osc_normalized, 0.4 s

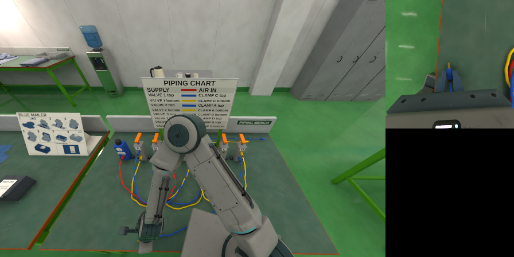R 19 402 15, -16 30 -94, 91 41 -2, 13. Base. Camera 3 173 764, 70 20 -69, 27 -96 0

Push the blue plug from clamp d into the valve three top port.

[0.091, -0.033, 0.417, 0.000, 0.000, -0.201, 0.99, 0.000, 0.000, 0.000]
